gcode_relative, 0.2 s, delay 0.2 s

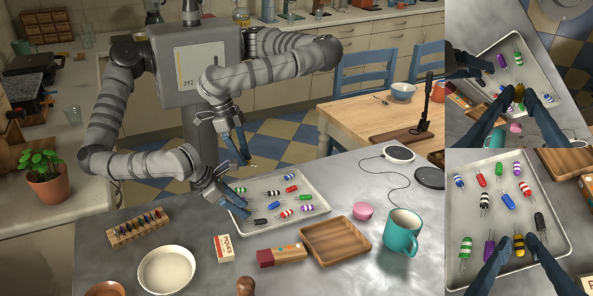R 538 -9 25, 10 61 -79, 99 -15 0, 27. L 440 31 132, 23 25 -94, -74 67 0, 17. Camera 1199 -258 710, -80 24 -55, 31 95 -4

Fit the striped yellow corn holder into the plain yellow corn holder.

T1 G91 G1 X-0.3 Y0.1 Z0.1 A0.0 B0.0 C0.0 S0.0
T2 G91 G1 X0.0 Y0.0 Z0.0 A0.0 B0.0 C0.0 S0.0
